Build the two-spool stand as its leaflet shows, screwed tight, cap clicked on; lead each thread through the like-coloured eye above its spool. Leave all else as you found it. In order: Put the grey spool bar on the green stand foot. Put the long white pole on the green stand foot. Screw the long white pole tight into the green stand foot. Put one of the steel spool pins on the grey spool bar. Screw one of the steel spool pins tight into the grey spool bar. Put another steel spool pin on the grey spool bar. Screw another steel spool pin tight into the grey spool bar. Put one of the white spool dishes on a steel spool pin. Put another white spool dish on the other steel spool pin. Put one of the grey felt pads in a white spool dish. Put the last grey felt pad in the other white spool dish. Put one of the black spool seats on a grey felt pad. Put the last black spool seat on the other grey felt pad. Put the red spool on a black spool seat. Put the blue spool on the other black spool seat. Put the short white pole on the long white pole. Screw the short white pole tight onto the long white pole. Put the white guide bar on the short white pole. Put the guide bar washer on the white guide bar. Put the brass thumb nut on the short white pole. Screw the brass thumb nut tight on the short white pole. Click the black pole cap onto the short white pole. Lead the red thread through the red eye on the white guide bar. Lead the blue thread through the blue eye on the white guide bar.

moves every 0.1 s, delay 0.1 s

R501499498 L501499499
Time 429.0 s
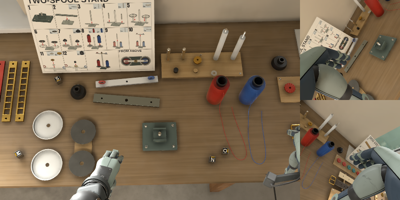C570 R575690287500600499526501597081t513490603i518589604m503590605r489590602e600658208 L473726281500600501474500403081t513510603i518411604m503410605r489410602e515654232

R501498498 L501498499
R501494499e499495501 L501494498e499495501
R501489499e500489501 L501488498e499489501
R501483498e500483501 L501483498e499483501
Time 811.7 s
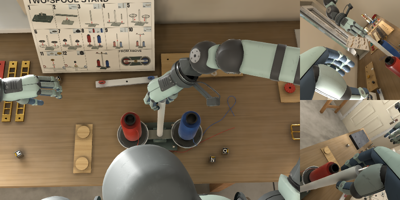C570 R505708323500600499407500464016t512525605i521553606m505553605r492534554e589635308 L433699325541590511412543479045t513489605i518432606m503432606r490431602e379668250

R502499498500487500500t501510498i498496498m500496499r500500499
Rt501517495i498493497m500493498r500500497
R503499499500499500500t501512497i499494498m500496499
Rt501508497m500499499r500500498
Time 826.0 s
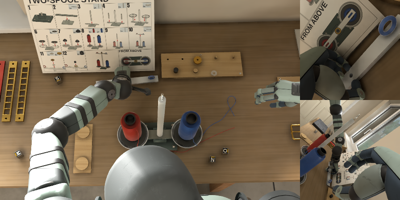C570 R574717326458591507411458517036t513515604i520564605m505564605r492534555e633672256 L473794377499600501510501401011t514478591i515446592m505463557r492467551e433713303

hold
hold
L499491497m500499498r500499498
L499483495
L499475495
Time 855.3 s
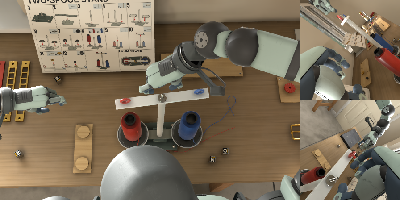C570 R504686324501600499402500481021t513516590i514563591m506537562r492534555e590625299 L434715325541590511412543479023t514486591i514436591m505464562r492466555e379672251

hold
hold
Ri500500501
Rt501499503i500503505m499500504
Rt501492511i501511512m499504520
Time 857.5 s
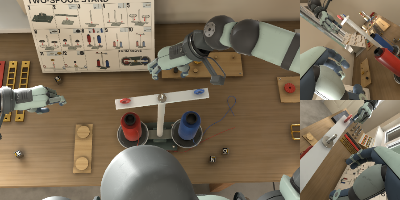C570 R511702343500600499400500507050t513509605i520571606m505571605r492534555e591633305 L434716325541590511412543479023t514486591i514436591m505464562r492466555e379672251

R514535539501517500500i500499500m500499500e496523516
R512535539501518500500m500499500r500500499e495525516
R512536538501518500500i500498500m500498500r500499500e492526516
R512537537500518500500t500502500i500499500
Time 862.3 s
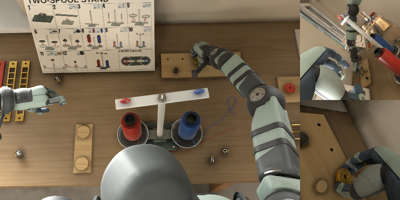C570 R540789394500600499464501593023t513520604i520556605m505556605r492534551e567697318 L434716325541590511412543479023t514486591i514436591m505464562r492466555e379672250

hold
R500498498
Rr500501498
R501498498
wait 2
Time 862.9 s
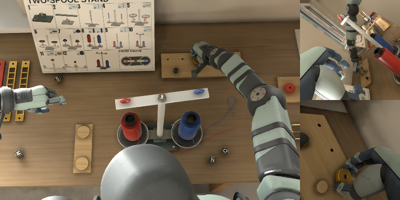C570 R540789394500600499464501593023t513520605i520556605m505556605r492535548e568697318 L434716325541590511412543479023t514486591i514436591m505464562r492466555e379672250

R501489499r500501499
R501478497500499500500
R503469492500495500500
R506467483500489500500e533467500
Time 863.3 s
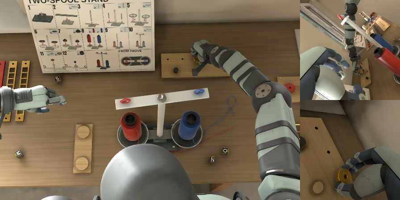C570 R540785394500600499463501593023t513520605i520556605m505556605r492536547e571692319 L434716325542590511412543479023t514486591i514436591m505464562r492466555e379672250

R508464476500485501500e539468496
R509464472500482501500e537468493
R509464470500480500500
R508464470500480500500
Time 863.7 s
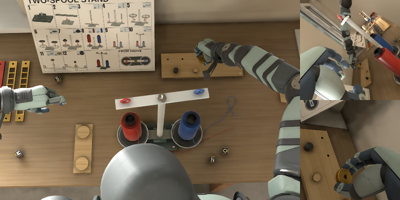C570 R543770385500600500446500584023t513520605i520556605m505556605r492536547e587678318 L434715325541590511412543479023t514486591i514436591m505464562r492466555e379672250

R507464470499480500500
R507463471499480500500
R505462471500480500500
R502462471500480500500
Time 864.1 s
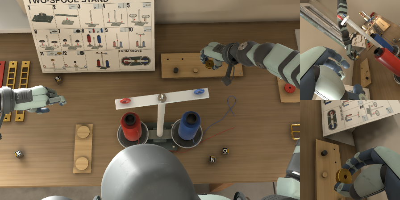C570 R546755373500600500424501565023t513520605i520556605m505556605r492536547e598664312 L434716325542590511412543479023t514486591i514436591m505464562r492466555e379672250

R498462472499480500500
R494461473499480500500e507476488
R489459473499480500500e504477489
R485458474499480500500
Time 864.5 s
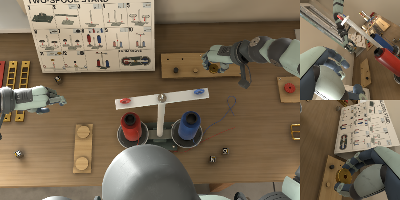C570 R545739362500600500409500541023t513520605i520556605m505556605r492536547e604652306 L434716325541590511412543479023t514486591i514436591m505464562r492466555e379672250

R480457475500480500500
R477457476500480500500
R476456475500480500500
R475456475500480500500
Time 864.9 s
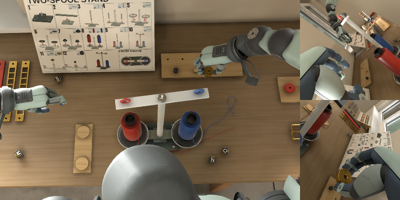C570 R537721351500600500401500513023t513520605i520556605m505556605r492536547e603641302 L434715325541590511412543479023t514486591i514436591m505464562r492466555e379672250

R475456475499481500500
R475456476499481500500
R475456476500480500500e483481498
R475458476500480500500
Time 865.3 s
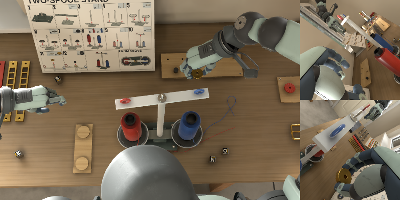C570 R525701340500600499402500481023t513520605i520556605m505556605r492536547e595629299 L434716325541590511412543479023t514486591i514436591m505464562r492466555e379672250

R476463475500481500500
R476469475500481500500
R476477476500480500500
R477484477499481500500
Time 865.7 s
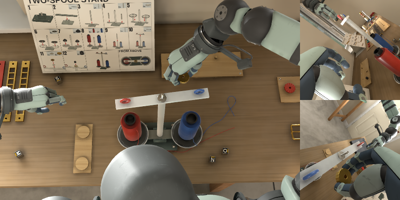C570 R515687332501600500410501457023t513520605i520556605m505556605r492536547e589623298 L434716325541590511412543479023t514486591i514436591m505464562r492466555e379672250

R480491479499483500500
R484496483500486501500
R492505489500492501500
R498512495
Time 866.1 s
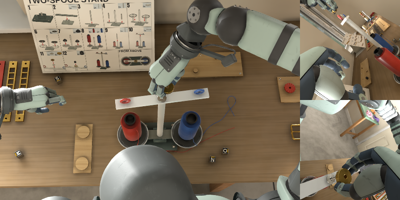C570 R506683323501600499424500435023t513520605i520556605m505556605r492536547e580620300 L433716325542590511412543479023t514486591i514436591m505464562r492466555e379672251

R501510498
hold
hold
hold
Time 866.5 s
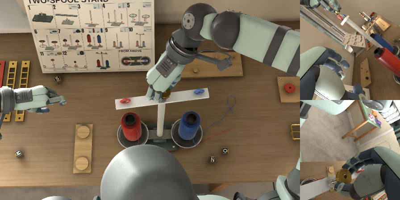C570 R505686322500600499425500434023t513520605i520556605m505556605r492536547e580621301 L434716325541590511412543479023t514486591i514436591m505464562r492466555e379672251

R500499499
R499500501
hold
R500502500
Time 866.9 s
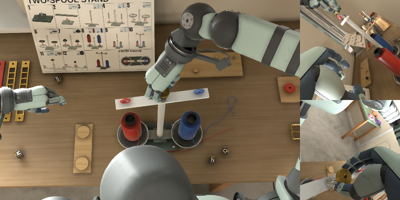C570 R505686323500600499425500434023t513520605i520556605m505556605r492536547e580621301 L434716325541590511412543479023t514486591i514436591m505464562r492466555e379672250

R501502499
R501503499
R501503499
R501503498
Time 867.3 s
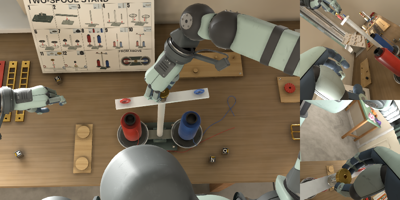C570 R505688323500600499425500434023t513520605i520556605m505556605r492536547e579622302 L434716325541590511412543479023t514486591i514436591m505464562r492466555e379672250

R502503498
R502503499
R502503499
R501503499
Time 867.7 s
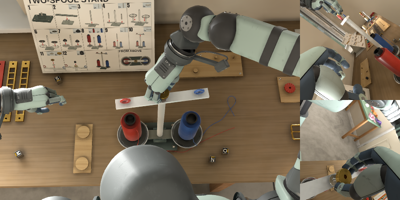C570 R505689323500600499425500434023t513520605i520556605m505556605r492536547e579622302 L434716325541590511412543479023t514486591i514436591m505464562r492466555e379672250

hold
R501501499
hold
hold
hold
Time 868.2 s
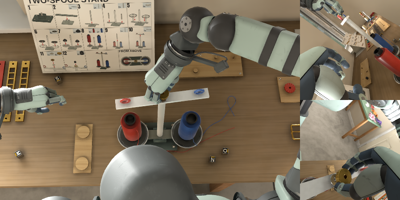C570 R505690323500600499425500434023t513520605i520556605m505556605r492536547e579623302 L434716325541590511412543479023t514486591i514436591m505464562r492466555e379672250

hold
hold
R502500499
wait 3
R502502499
R502504499
R502505499
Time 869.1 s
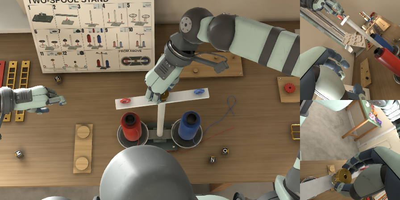C570 R505691323500600499425500434023t513521605i520556605m505556605r492536547e579623303 L434716325542590511412543479023t514486591i514436591m505464562r492466555e379672251

R502505499
R502505499
R501505499
hold
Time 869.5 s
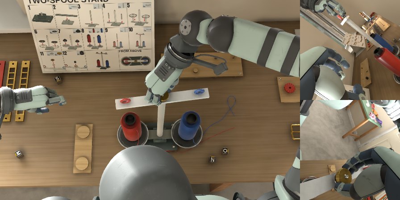C570 R505693323500600499425500434023t513521604i520556605m505556605r492536547e579623303 L434716325542590511412543479023t514486591i514436591m505464562r492466555e379672251

hold
hold
R502500499500520500500t503519494i499490497m499492497
R502500499500540500500t503520494i499489497m499491497e532507492
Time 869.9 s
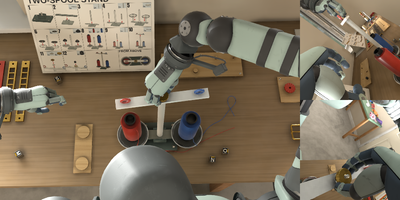C570 R504694323501600499423500436023t513521604i520556605m505556605r492536547e579624304 L434716325542590511412543479023t514486591i514436591m505464562r492466555e379672251

R503499499500549500500
R502499499500550500500
R501499498500550500500
R501499498500550500500e502488487
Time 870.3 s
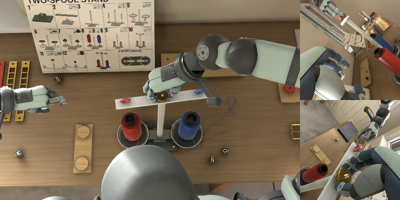C570 R505694323501600499400501502022t513522604i521557606m505556605r492536547e591625299 L434715325541590511412543479023t514486591i514436591m505464562r492466555e379672250

R501500498500550500500
R501500498500550500500
R500500498500549500500
R500500498500549500500
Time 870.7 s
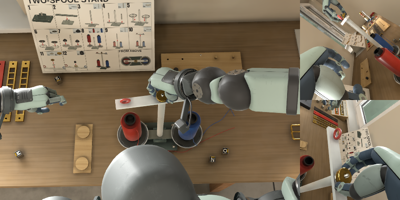C570 R505694323500600499433501574022t513522604i521556606m505556605r492536547e582613291 L434716325541590511412543479023t514486591i514436591m505464562r492466555e379672251

R500500498500550499500e438473483
R500500498500550499500
R500500499500550500500
R501500499500547500500t502515496i498491498m500493498
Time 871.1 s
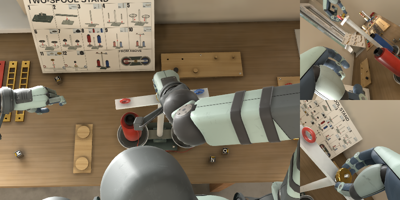C570 R505694323501600499490501599022t513521604i521556606m505556605r492536547e563606285 L434716325541590511412543479023t514486591i514436591m505464562r492466555e379672251

R500500498500531500500t501505499i499497499m500498499
R500501498500513500500t501500500i500501500m500501500
R501501499t501499500
R502501498499496500500i501501500m500501500
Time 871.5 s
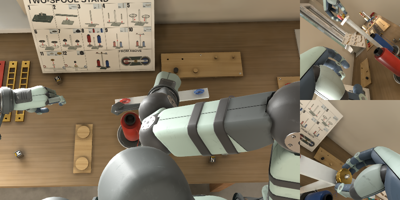C570 R505694323501600500526500596025t512520605i520557606m505557606r492536547e547605281 L433716325541590511412543479023t514486591i514436591m505464562r492466555e379671251

R501500498499476500500t501500500i500501500
R501500499499455500500t500498500i500503500m500503500e552504515
R502499499500446500500t500496500i500505500m500505500r500499502
R503499499500445501500t500497500i500504500m501505499r500499504
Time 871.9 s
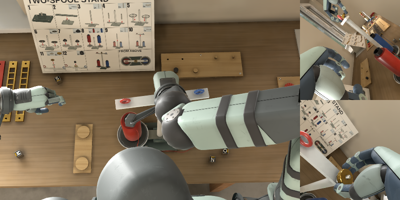C570 R504694323501600499483501599028t513519605i521559606m504559606r492536547e558605284 L433716324542590511412543479023t514486591i514436591m505464562r492466555e379672251

R502499499500445501500m501503500r500499504
R501499499501445500500i499500500m501500500r500499505e557536522
R501499500501445500500m500499500r500499505
R501500500500444500500
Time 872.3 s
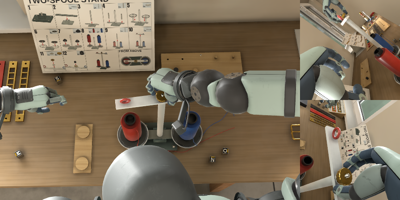C570 R505694323501600499412501548034t513516605i520562606m506562605r492534553e589619294 L434715325541590511412543479023t514486591i514436591m505464562r492466555e379671251

R501500499500442500500
R501499499501442500500r500500501
R501500499501442500500
R501500499500442500500
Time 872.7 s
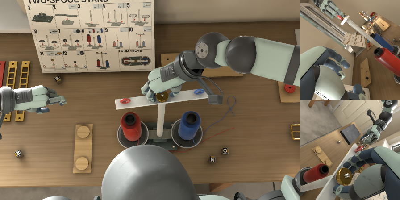C570 R505694323501600500403501477034t513516605i520562606m505562605r492534555e590625299 L434716325541590511412543479023t514486591i514436591m505464562r492466555e379671251

R500500498500443500500
R501500498500443500500t500501500i500498500m500499500
R501500498500442500500t500505500i500494500m500495500
R501499497500444500500i500494500
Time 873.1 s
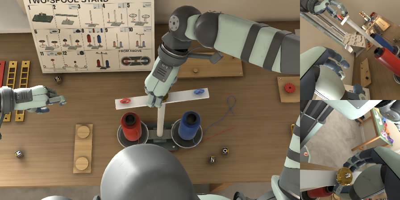C570 R505694323500600500462500408031t513517605i520560606m505561605r492534555e564620304 L434716325541590511412543479023t514486591i514436591m505464562r492466555e379672250

R502499497500462500500t500505500i500494500m500495500
R503500498500485500500t500505500i500499499m500495500
R504500499t500500499m500495500
R503500500500500500500t500501500i500497500m500499500
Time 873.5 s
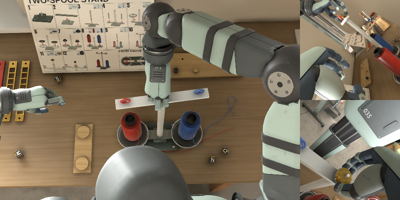C570 R504694323500600500495500400025t513520605i520558606m505556606r492534555e553618302 L433716324542590511412543479023t514486591i514436591m505464562r492466555e379672250

Rt501508498i499493499m500497498
R501500499t502516496i499490498m500493497r500500498
R501500499500500500500t502522493i498488496m500490495
Rt502519495i499489497m500491497r500500497
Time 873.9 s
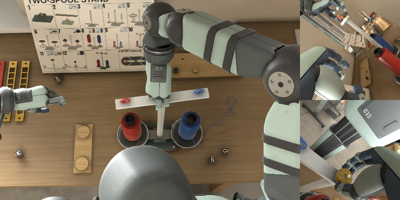C570 R505694323500600499495499400023t513521604i520557606m505556605r492534554e553618302 L434716325541590511412543479023t514486591i514436591m505464562r492466555e379671251

R502500499500501500500t501514497i499491498m500493498
R502500499500517500500r500500498
R502500499500537500500m500493497r500500498
R503499499500548500500t502514496r500500498e557515510
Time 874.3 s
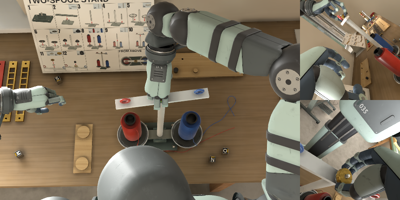C570 R504694323501600499479499402022t512521605i521556606m505556605r492534552e556619302 L433716325542590511412543479023t514486591i514436591m505464562r492466555e379671251

R503499499500551500500
R502499500500551500500t504516495i498491497m500492497r500500498
R501499499500551500500t505517495i498489497m500490496
R501499499500551500500t504519494i498487496m499489496r500501498
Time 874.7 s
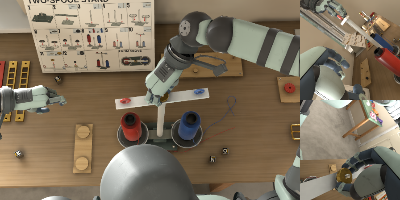C570 R505694323501600499419500442022t512522604i521557606m505557605r492534549e579624304 L434716325541590511412543479023t514486591i514436591m505464562r492466555e379672251

R501499499501551501500
R501499498501551501500e520498486
R501498498500551500500r500501499
R501499499500551500500
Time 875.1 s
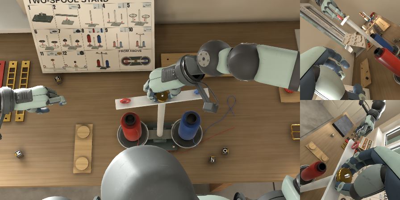C570 R505694323501600499402501522021t513522604i521556606m504556605r492535548e592624297 L434715325541590511412543479023t514486591i514436591m505464562r492466555e379672251

R500499499500551500500
R500499498500551500500
R501499498500551500500t502515496i497490497m501493497r500501499
R501499498500550500500e441472484
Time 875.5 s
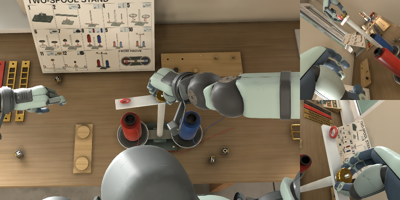C570 R505694323501600499436502577021t513522604i521556606m504555605r492535547e584615292 L434715325541590511412543479023t514486591i514436591m505464562r492466555e379672251

R500500498500551500500t502517495i497489497m501492497
R500500498500551500500t502515496i498490497m500493497
R501499498500550500500t502514497i499491498m500494498
R501500498500535500500t501506499i500496499m500497499
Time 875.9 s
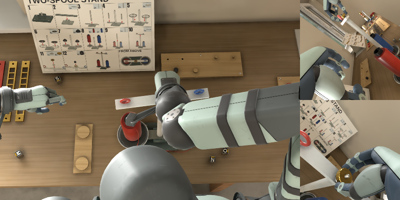C570 R505694323501600499504501600022t513521604i520557606m505556605r492536546e558605285 L434716325541590511412543479023t514486591i514436591m505464562r492466555e379671251

R500500498500516500500t501500500i500501500m499500500
R501500499t501499500m500501500
R502500499500498501500
R501500498500480501500t501499500i500501500m500501500
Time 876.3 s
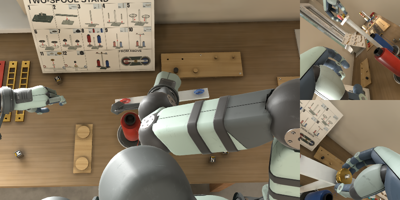C570 R505694323501600500526500596026t512519605i520558606m505557605r492536546e547605282 L434716325541590511412543479023t514486591i514436591m505464562r492466555e379671251

R501500498499459500500t501498500i500503500m500502500e548503513
R502499499499447500500t500496500i500506500m500505500r500499502
R503499499500445500500t500497500i500504500r500498505
R502499499501445501500r500498506
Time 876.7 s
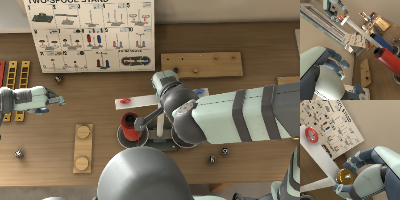C570 R505694323501600499459502591033t513516605i520563606m505562606r492535548e572609288 L434715325541590511412543479023t514486591i514436591m505464562r492466555e379672251

R501499499501446501500i500499500m500501500r500498505e560537522
R501499500500445500500r500499504
R501499500500443500500r500500503
R501500500501443500500t500501500
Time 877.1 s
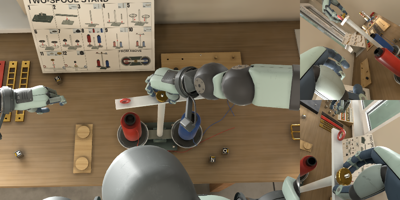C570 R505694323501600499410501543034t513516605i520562606m505563606r492533554e589620295 L434715325541590511412543479023t514486591i514436591m505464562r492466555e379671251

R501500499501443500500
R501500498500442500500r500500501
R501500499500442500500
R500500499500443500500
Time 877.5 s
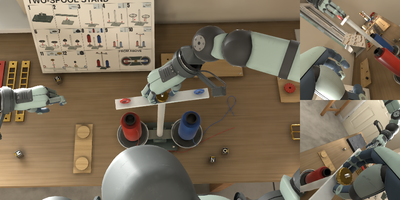C570 R505694323501600499408500461033t513517605i520562606m505563606r492534555e588626301 L434716325541590511412543479023t514486591i514436591m505464562r492466555e379672251

R500500498500442500500t500501500i500498500m500499500
R501499497500442500500t500504500i500494500m500496500
R502499497500443500500t500505500i500493500m500494500
R502499498500458500500t500505500i500493500
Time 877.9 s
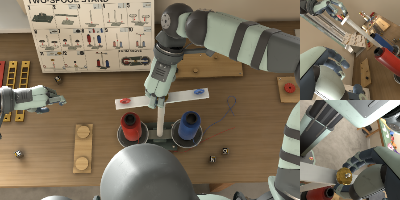C570 R505694323500600499467500406028t513519605i520559606m505560606r492534556e566621304 L434716325541590511412543479023t514486591i514436591m505464562r492466555e379672250

R502500498500481500500t500505500i500498499m500494500
R503500499t499500500m500497500
R503500500500499500500t500509498i499492498m500497499r500500499
Rt501516496i498489498m500494497r500500497
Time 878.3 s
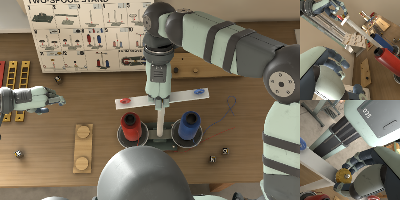C570 R505694323500600499495499400024t512520605i521557605m505557606r492534555e553618302 L434715325541590511412543479023t514486591i514436591m505464562r492466555e379671251

R501500499t502521494i498487497m500490496
Rt502520493m500490495
Rt502517495i498489497m500492497r500500498
Rt502514496i498491497m500494497r500500498
R501500499500513500500r500500498
